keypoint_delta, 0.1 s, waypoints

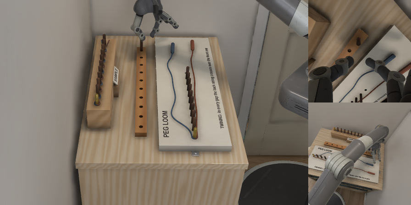R -3 945 1648, 2 100 0, 81 -2 59, 27, tips 0 -26 176, 30 124 157, 0 24 178, -30 124 157. Base. Camera 1862, 2 62 78, 100 -2 0

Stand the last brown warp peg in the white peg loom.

R479506526493499498500500503t500500500i500500500m500500500r500499501 B500500501
